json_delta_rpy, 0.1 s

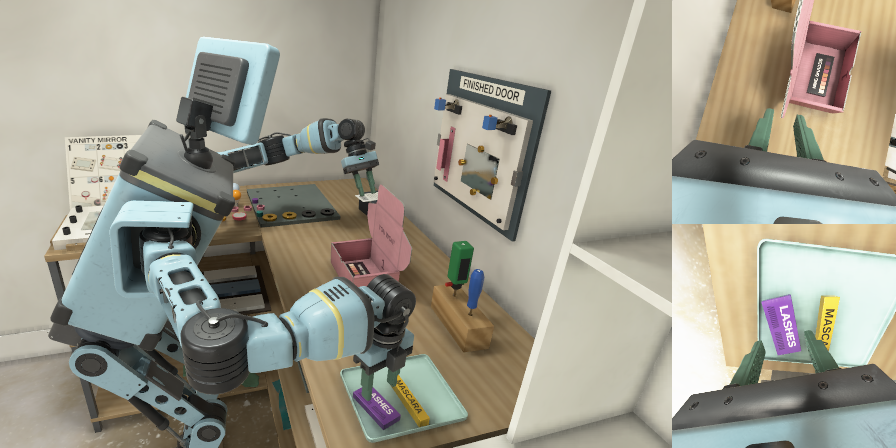R 479 -486 889, -1 0 -100, 92 40 -1, 56. L 630 187 1040, 19 -46 -87, -98 -14 -15, 29. Base. Camera 236 -1100 1549, 20 88 -43, 98 -20 4

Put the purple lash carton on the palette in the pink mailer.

{"right": {"position": {"x": 0.1, "y": -0.7, "z": -12.2}}}
